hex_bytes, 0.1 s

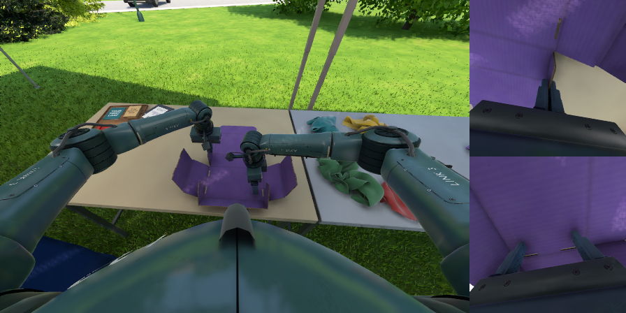R 80 536 344, 13 99 0, 3 0 100, 88. L -109 494 477, 2 99 15, -100 1 6, 2. Base. Head 1 49. Camera 551, 0 75 66, 100 0 0

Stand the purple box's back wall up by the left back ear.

8008008008008008003298398037C48037F87FEFB6800800800800800
